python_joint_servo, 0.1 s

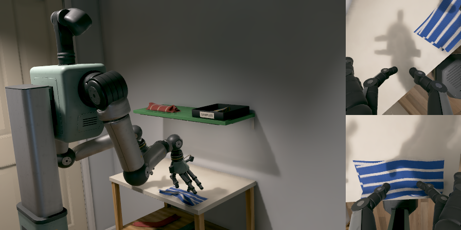R joints 14 -2 -30 87 40 -92 78, 536 -79 49, 15 1 -99, 3 -100 0, 58, tips 0 -39 145, 23 102 129, 0 37 146, -23 102 129. L joints 3 7 -14 107 -28 -85 79, 531 147 92, 38 0 -93, -75 -58 -31, 25, tips 0 22 145, 23 -102 129, 0 -20 146, -23 -101 131. Torso joints 846. Base. Camera -576 -1282 701, 66 73 -18, 74 -67 -6
right.servo_j([0.237, -0.028, -0.531, 1.517, 0.699, -1.605, 1.370])
right.gripper.move(0.058)
right.move_thumb(0.000, -0.039, 0.145)
right.move_index(0.023, 0.102, 0.129)
right.move_middle(0.000, 0.037, 0.146)
right.move_ring(-0.023, 0.102, 0.129)
left.servo_j([0.049, 0.126, -0.237, 1.862, -0.492, -1.488, 1.376])
left.gripper.move(0.025)
left.move_thumb(0.000, 0.022, 0.145)
left.move_index(0.023, -0.102, 0.129)
left.move_middle(0.000, -0.020, 0.146)
left.move_ring(-0.023, -0.101, 0.131)
torso.move(0.846)
base.move(0.000, 0.000, 0.000)

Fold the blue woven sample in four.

right.servo_j([0.259, -0.051, -0.511, 1.466, 0.683, -1.619, 1.360])
right.gripper.move(0.053)
right.move_thumb(0.000, -0.035, 0.144)
right.move_middle(0.000, 0.032, 0.146)
right.move_ring(-0.023, 0.102, 0.130)
left.gripper.move(0.024)
left.move_index(0.023, -0.102, 0.130)
left.move_middle(0.000, -0.021, 0.147)
left.move_ring(-0.023, -0.104, 0.128)
